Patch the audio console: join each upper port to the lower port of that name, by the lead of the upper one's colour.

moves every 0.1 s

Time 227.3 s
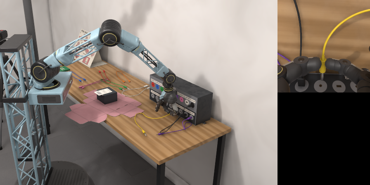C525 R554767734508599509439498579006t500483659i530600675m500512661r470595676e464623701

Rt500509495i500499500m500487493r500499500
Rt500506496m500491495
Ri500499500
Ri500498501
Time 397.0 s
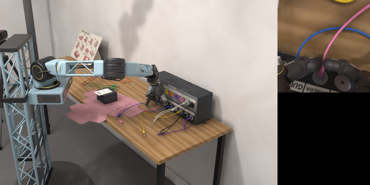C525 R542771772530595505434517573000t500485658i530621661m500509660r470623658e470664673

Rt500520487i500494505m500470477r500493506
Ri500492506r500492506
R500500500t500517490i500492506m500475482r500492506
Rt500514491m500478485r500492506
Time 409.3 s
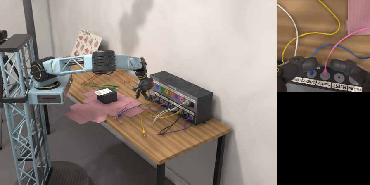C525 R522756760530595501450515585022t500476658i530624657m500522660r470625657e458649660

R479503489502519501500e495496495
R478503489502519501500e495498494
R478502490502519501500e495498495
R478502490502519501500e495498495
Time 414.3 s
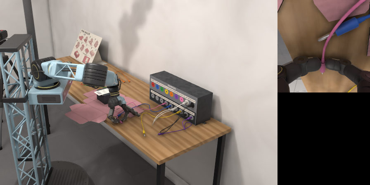C525 R472779731518596479586495551006t500483658i530625657m500513661r470625657e448661643

Rt500503499i500494505m500494497r500494505
Ri500493506r500494505
R500501499i500495504m500495498r500495504
R500499499i500493506r500496503
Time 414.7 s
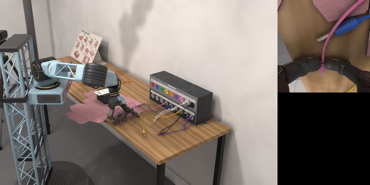C525 R473779731519596479586494551005t500483657i530623658m500512660r470618662e448661642

R500496499
R499492500
R499488500r500498501
R500483500i500497502r500497502e495488498
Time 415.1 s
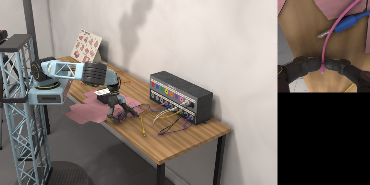C525 R472777731518596479586495550005t500483658i530617663m500512660r470616664e447659643

R501479500t500503498i500497502r500496503e494486499
R500481500i500496503r500496503e494486499
R500486500i500495503r500496503e496490501
R500493500i500495503r500496503
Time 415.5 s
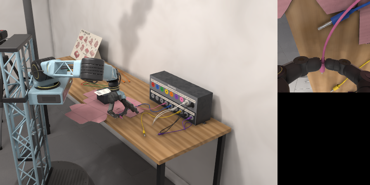C525 R472770731518596479586495550005t500483658i530614666m500512660r470612667e445653642

hold
Ri500497502
hold
R500499500
R501497499500498500500
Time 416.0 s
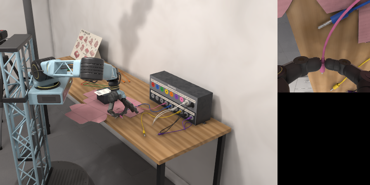C525 R472769731518596479586495550005t500483657i530608669m500512660r470608669e445653642

R502493498500495500500
R504488496500492500500
R505483494500488500500
R507478492500485500500i500501500e478482489
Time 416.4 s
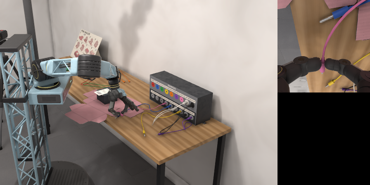C525 R474764729520596481580495560005t500483657i530608669m500512660r470608669e441648640

R508475491500482500500i500502499r500501499
R509474491500481500500i500503498r500503498
R510475491500481500500i500503498
R512477492500482500500i500503498r500504498e473486487
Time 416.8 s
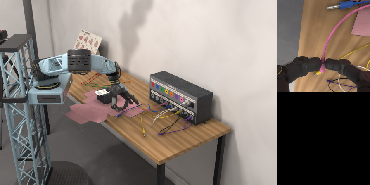C525 R477755726524596486564495576005t500483657i530610668m500512660r470610668e429639635

R515480492501482500500i500503498r500503498e475493487
R519485493501482500500i500502498r500502498e481497489
R522488495500481500500i500502498r500501499e487499492
R525493496500481500500e492503494
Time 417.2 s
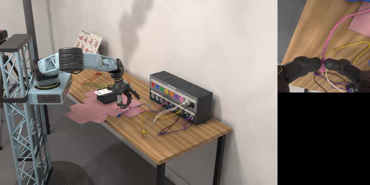C525 R485747723527596494539495592005t500483657i530613666m500512660r470613666e421637630

R527494497500481500500e495506494
R527495497500482500500e498507495
R527495497500482500500e499508495
R528495497500481500500e499509494
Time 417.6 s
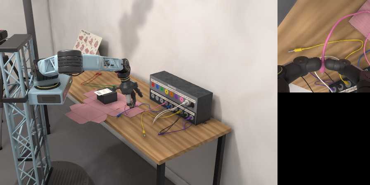C525 R496745722528596501513495599005t500483657i530614665m500512660r470614665e420640629

R527495497500481499500e501512495
R527495497500481499500
R527495497501481500500
R528495497501482500500
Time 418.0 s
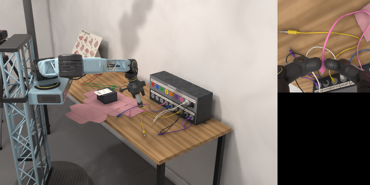C525 R508742721526596509486495599005t500483657i530614665m500511660r470614665e421644627

R528495497500482499500e508515499
R531495499499482499500e513516502
R534497502499482499500e519518506
R540498507498483498500e526515513
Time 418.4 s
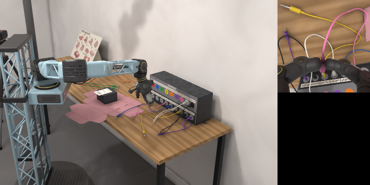C525 R520741721524596515461495592005t500483657i530614665m500511660r470614665e427651628

R545499510497485497500e531513518
R548501514497486497500e536511524
R550503516497487497500e537513526
R546505518497490497500e535515526
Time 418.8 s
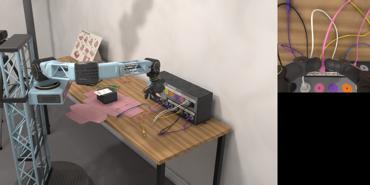C525 R540741726523596516442500582005t500483657i530614665m500511660r470614665e441656637

R540506517498493497500
R531507516498496497500
R523507513499498498500
R515505510
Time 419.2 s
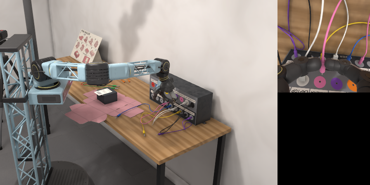C525 R553744733524596516436503577005t500483657i530614665m500511660r470614665e451660646

R509503506r500501500
R504501503i500499501r500499500
Ri500497502r500497502
Ri500496503r500499501
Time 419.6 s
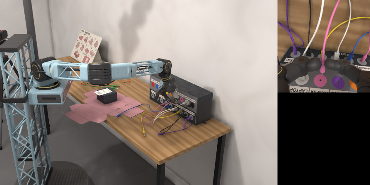C525 R556745734524596516436503577005t500483657i530613666m500511660r470613666e453661648

Ri500496503r500496502
R500500500r500497502
R504500503498499501500i500499500r500501499e506503506
R508500506497499502500i500502499r500502499
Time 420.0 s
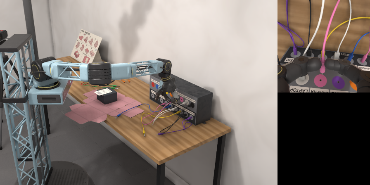C525 R556745734524596515436504577005t500483657i530610668m500511660r470611668e454661649

R513500509495500502500i500503498r500502498
R515500510494500502500i500503498r500501499
R515500510493500503500i500502499
R514501510494500503500
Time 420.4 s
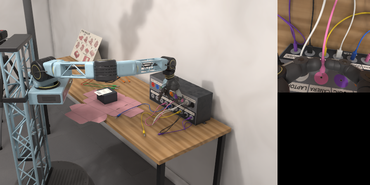C525 R562745738520598508435507576005t500483657i530613666m500511660r470613666e461660659

R511502507
R507504505i500501499
R505504503
R504503504e504506504
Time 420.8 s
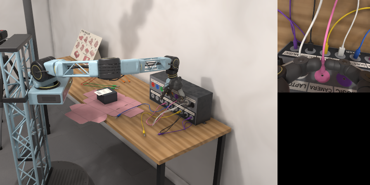C525 R565747741519598505435508576005t500484657i530614665m500511660r470613666e465660664

R504500503i500499500
R503499502
R503498502
R503499503t500504498i500498501m500494497r500499501
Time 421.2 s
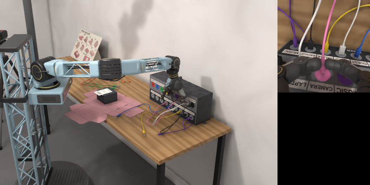C525 R567747741519598505435509576005t500484657i530613666m500511660r470613666e466662665

Rt500505498i500498502m500493497r500498501
R502501502m500492496
Rt500505497
R501501501t500506497m500490495
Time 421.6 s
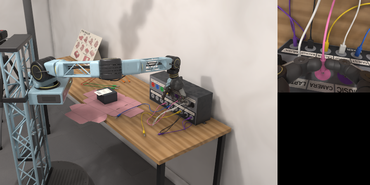C525 R567747742519598505435509576004t500484658i530612667m500512660r470611667e466662666

hold
R501499501t500507496m500488494
Rt500508496
Rm500487493
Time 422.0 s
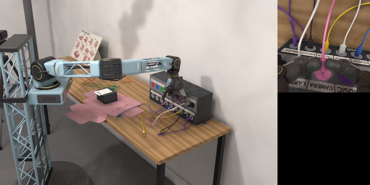C525 R567747742519598505435509576004t500484658i530611668m500511661r470611667e466662666

Rt500509495i500499500m500486492r500499501
hold
Ri500498501m500484491r500498501
R499499500t500510494i500498501m500483490r500497502
R498499499i500496502r500496502
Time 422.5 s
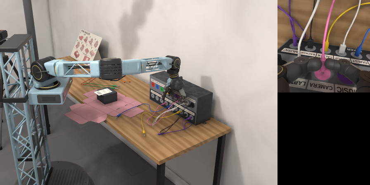C525 R567747742519598505435509576004t500484658i530609669m500511661r470609669e466662666

R495499496t500511493i500494504m500482489r500495503
R492499494t500508495i500493504m500486492r500492504
R488498492t500506496i500493504m500490494r500493504
R486496490t500506497i500492504r500493504e490496486
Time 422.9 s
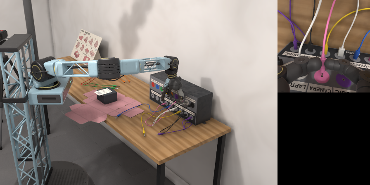C525 R564746740519598505435509576004t500484658i530601673m500511661r470601673e464660663

R484495488i500493503m500491495r500494503e489497484
R484495488r500495503
R487497491i500497502
R491498495r500498501
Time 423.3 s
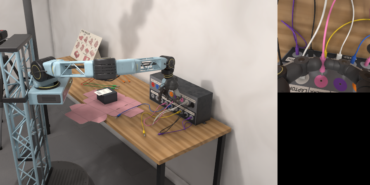C525 R558745735520598505435509576004t500484658i530596676m500511661r470596676e459658657

R496499497
hold
hold
hold
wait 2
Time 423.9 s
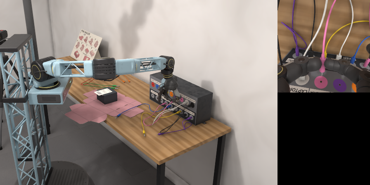C525 R557744735519598505435509576004t500484658i530595677m500511661r470595676e459658656

R493501499500502500500
R484502498500505500500
R471504495500510500500e486491486
R460505493500513500500t500506496e481489481
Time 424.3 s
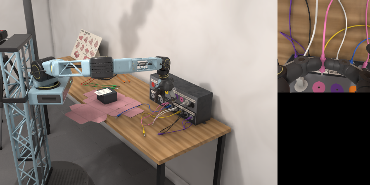C525 R549746733520598503443509582004t500484658i530595677m500511661r470595676e456655653

R452507492500515500500t500508495m500490494e478486480
R450507491500516500500m500488493e478484482
R449508491500517501500t500510494m500486492e478485483
R450510492501517501500t500511493m500485491e479487484
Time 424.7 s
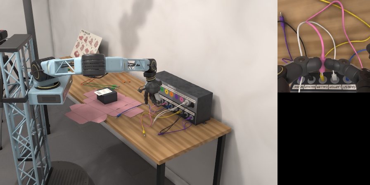C525 R529749730521598499463509593004t500484658i530595677m500511661r470595676e446649645

R451512493501517501500m500483490e481491485
R453516494502517501500e483496486
R456520495503517501500e485501486
R458522496504517501500t500512492e486504486
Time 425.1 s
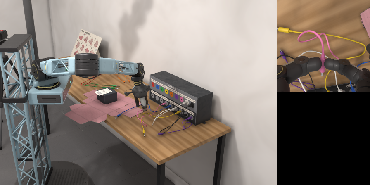C525 R510756727520598497487506599003t500484658i530595677m500511661r470595676e439647639

R459523497504517500500e487507486
R459524496504517500500e486510484
R459523496504517499500e487512485
R461522496504517499500e488513486
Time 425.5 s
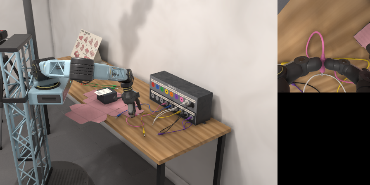C525 R493765726521598498512500599003t500484658i530595677m500511661r470595676e433650633

R468521498503514499500e492515489
R477519499503510500500
R487517499501505500500
R495515499t500509495m500487493
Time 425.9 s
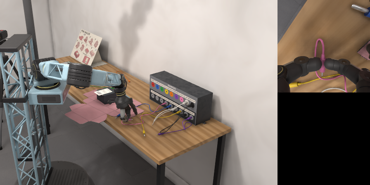C525 R484773725521598498524497597003t500484658i530595677m500511661r470595676e431656629

R499514501500500500500t500503498m500495498
R500512500t500499500m500500501
R500510499m500501500
R500509500t500499500
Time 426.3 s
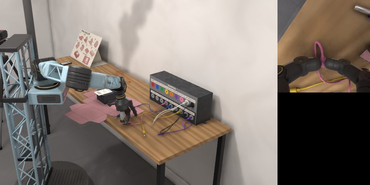C525 R484776725521598502524493597005t500483658i530597675m500511661r470595676e430659628

Rt500498500m500502499
Rt500496500m500504500
Rt500493500i500506497m500508500r500510495
R500504502t500492500i500508496m500509500r500519489
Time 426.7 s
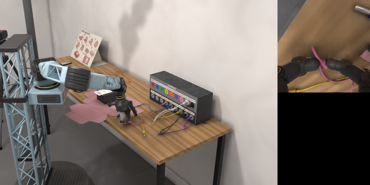C525 R484776725521598503524492597014t500479658i530598675m500517661r470599674e429659627

R500500502494500499500t500495500i500523485m500507499r500520488e514497511
R499493503494500498500t500498500i500521487r500519487
R498484502495500497500i500523482r500513491
R497478500497500496500i500511491r500509493e497484503
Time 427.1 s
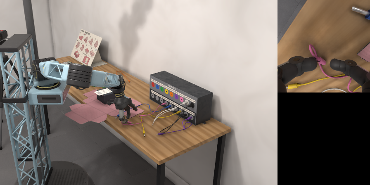C525 R484774725524597499524496597023t500476658i530621660m500522660r470620661e431657629

R498481500498500496500i500504497
R499487500i500502498
R500493500499500499500i500500499r500501499
hold
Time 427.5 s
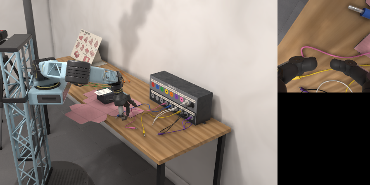C525 R483767725528596497524496597023t500476658i530624657m500522660r470624657e429652629

hold
Ri500501500
hold
R501500498
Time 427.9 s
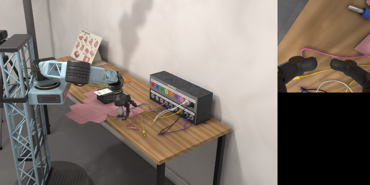C525 R483768725528596497524497597023t500476658i530626656m500522660r470624657e429652629

R502500494500499500500
R504499488500498500500
R506498482501497500500e482498490
R509498477501497500500e478498487
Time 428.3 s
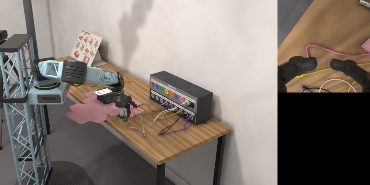C525 R485767721528596498521496598023t500476658i530624657m500522660r470624657e425651627

R510498473501497500500e476497487
R510498474501497500500e477496488
R509498476501496499500e478496490
R507498481e484496494
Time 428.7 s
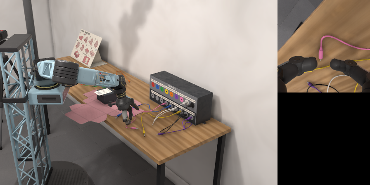C525 R489766711528596500517495598023t500476658i530624657m500522660r470624657e415650622

R504499487500498500500e490498496
R503499494
hold
R500500499
